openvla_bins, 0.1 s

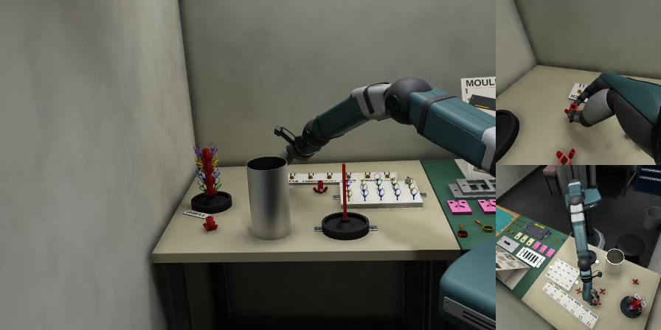R 77 25 1662, -57 73 37, 22 -30 93, 3, tips 15 34 124, 16 61 124, 7 44 66. Base. Camera 653, -8 -94 -34

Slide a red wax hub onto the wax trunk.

138 121 109 130 128 127 0 128 128 128 128 128 128 128 128 128 128 128 128
